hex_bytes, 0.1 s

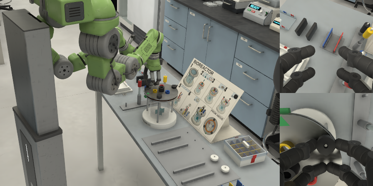R 90 844 1611, 0 100 0, -41 0 91, 21, tips 19 -19 147, 18 18 146, -18 7 143, -18 -7 143. L 1 786 1768, 43 75 50, 76 0 -65, 32, tips 18 24 147, 18 -24 147, -18 -25 147, -18 24 147. Base. Camera 1033, 2 49 87, 100 -3 0

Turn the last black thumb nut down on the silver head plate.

8067D07FF7FC7E5ACAF4480080080080081180B80080D8038007F3803800800800800800800BE6800800800800800800800800800800800800800800800
